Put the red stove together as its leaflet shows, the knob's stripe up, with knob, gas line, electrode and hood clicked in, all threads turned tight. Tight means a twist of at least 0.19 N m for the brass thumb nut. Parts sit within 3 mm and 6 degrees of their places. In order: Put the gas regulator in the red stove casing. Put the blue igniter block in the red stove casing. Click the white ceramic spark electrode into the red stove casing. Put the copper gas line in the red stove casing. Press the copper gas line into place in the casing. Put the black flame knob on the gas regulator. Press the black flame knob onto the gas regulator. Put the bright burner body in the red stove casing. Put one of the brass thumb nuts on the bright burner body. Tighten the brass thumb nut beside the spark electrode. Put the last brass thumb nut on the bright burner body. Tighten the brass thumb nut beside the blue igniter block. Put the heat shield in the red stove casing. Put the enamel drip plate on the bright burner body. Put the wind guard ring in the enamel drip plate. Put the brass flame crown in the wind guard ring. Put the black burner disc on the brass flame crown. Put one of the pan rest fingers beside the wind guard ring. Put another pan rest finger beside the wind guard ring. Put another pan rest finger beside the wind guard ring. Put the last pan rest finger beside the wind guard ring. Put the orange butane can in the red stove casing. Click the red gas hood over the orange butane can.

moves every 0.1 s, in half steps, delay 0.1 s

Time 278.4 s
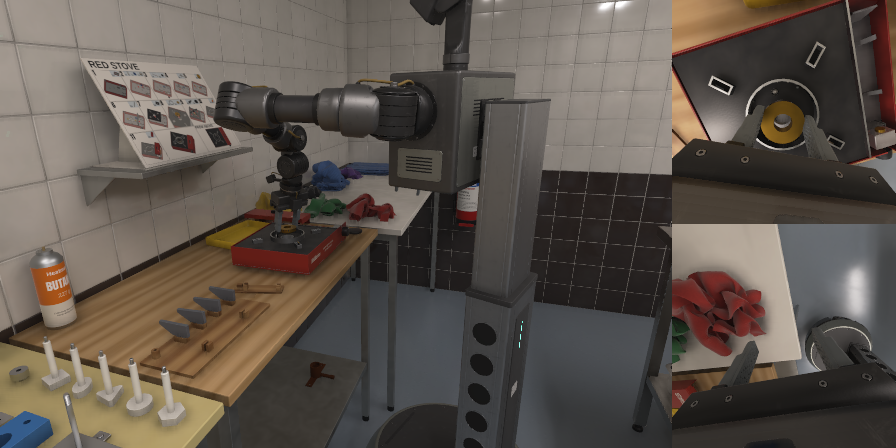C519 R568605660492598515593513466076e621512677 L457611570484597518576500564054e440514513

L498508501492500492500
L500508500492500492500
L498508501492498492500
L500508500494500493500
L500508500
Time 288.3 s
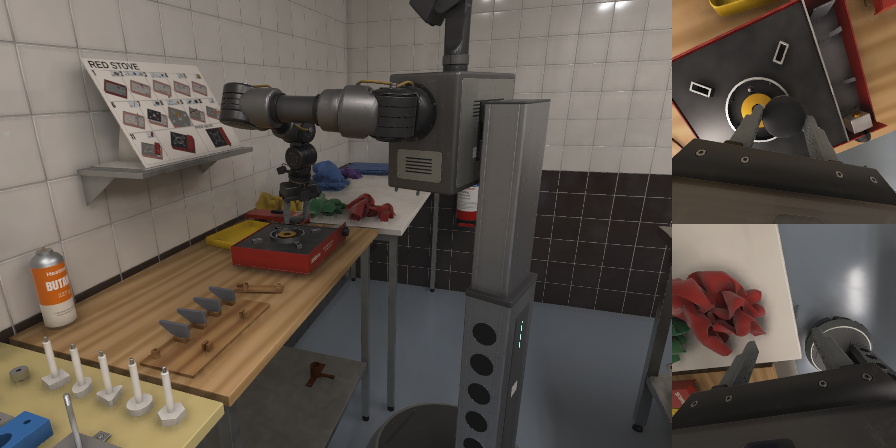C519 R568605660492598515593513466076e621512677 L461606573484597520580501560057e440515513

L480524479500490500500e493514481
L491514490e497508490
Le499502498
hold
hold
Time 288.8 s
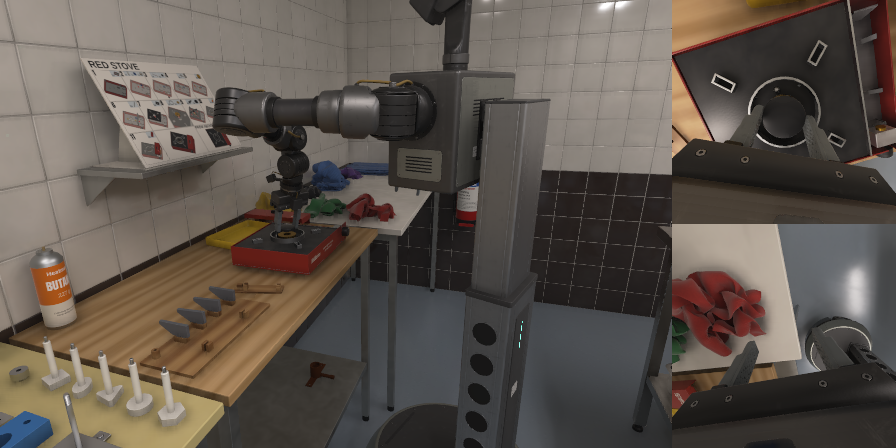C519 R568605660492598515593513466076e621512677 L457610569482597519576501565057e439517511

hold
L500502500502500499500
L501506502501500498500
L500508500
L500510500
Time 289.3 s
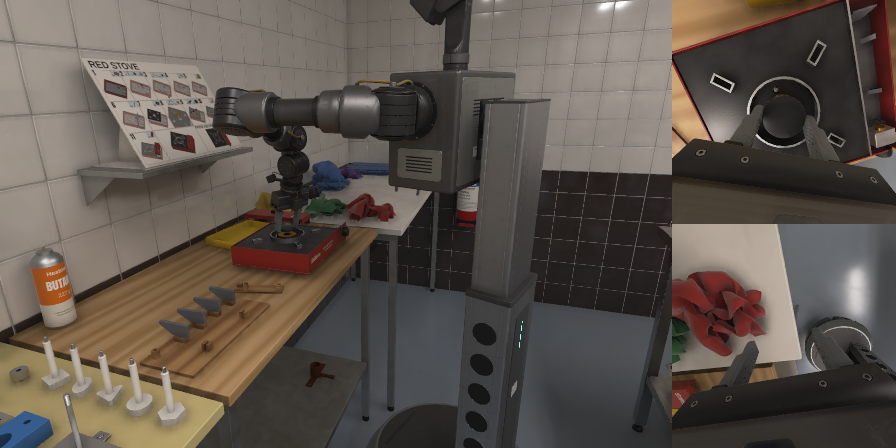C519 R568605660492598515593513466076e621512677 L458611570483597520576500565057e439518510

L500510500
L502510499
L500510500
L500510500
L500510500
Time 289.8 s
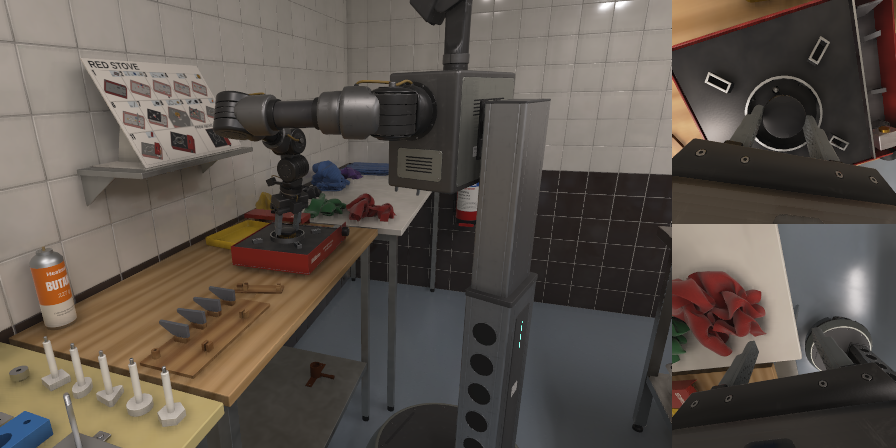C519 R568605660492598515593513466076e621512677 L457613570484597520576500565057e439520510

L502510499
hold
L500498500
hold
hold
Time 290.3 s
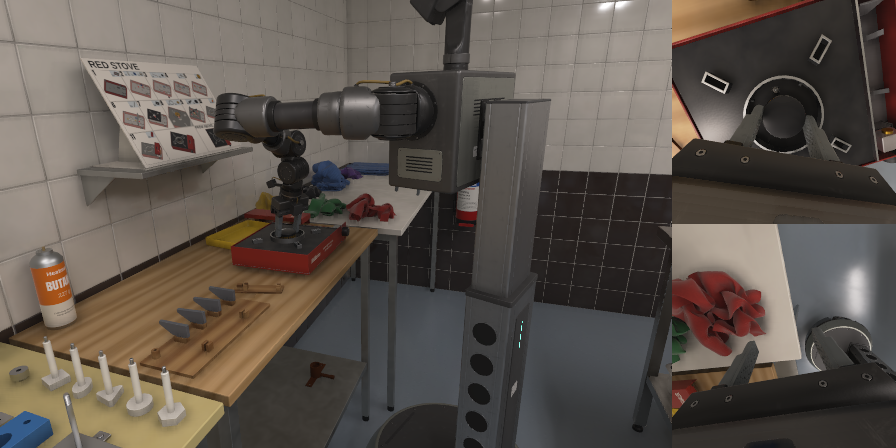C519 R568605660492598515593513466076e621512677 L458614570483597520576500565057e439520510

hold
hold
hold
L502500499500500500510
L502500499500500500507
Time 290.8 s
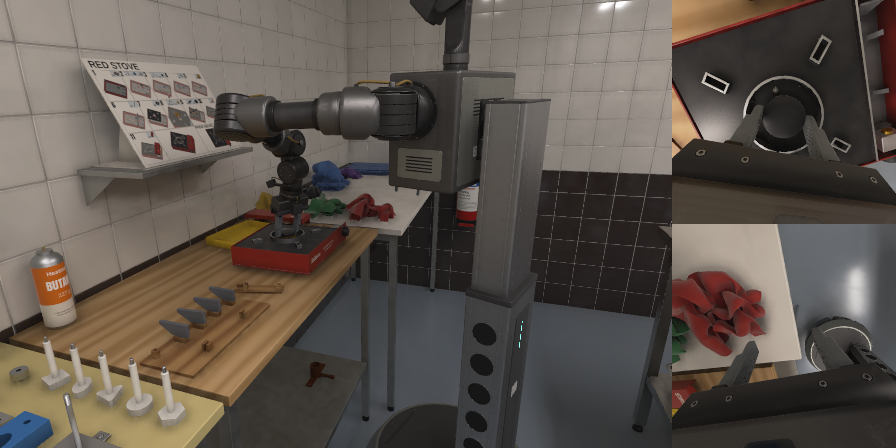C519 R568605660492598515593513466076e621512677 L457614570483597520576500565057e439520510

hold
L499500498
L499496496
L499478490500498500500
L496460478
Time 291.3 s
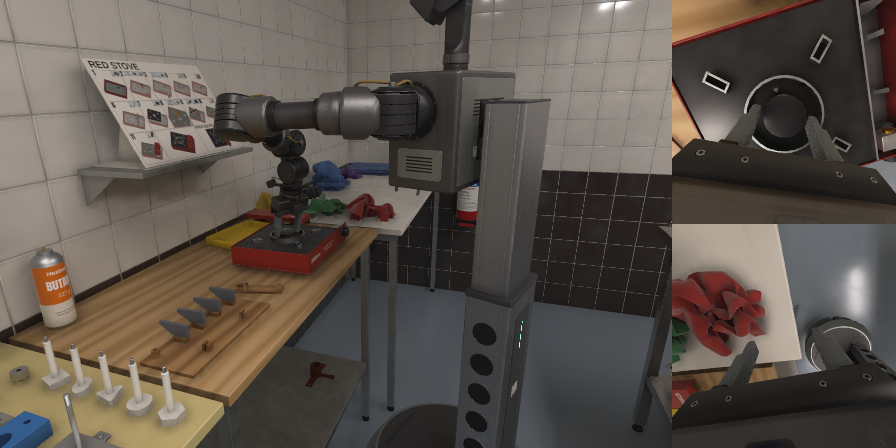C519 R568605660492598515593513466076e621512677 L458613569483597520576500565064e439519510

L484458448499492498500
L471468415499486496500
L459476389498482492500
L456482377495478491500
L453492372493472489500e496486371
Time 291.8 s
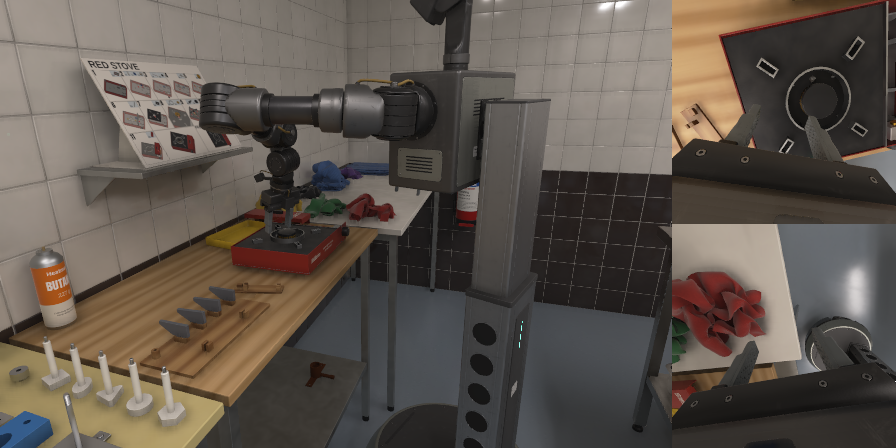C519 R568605660492598515593513466076e621512677 L450605549485597517568498573064e435514488

L453502372493466489500e505494372
L452518376492464488500e512508375
L452530378492466488500e518516383
L452538376491472490500
L452538376492478494500
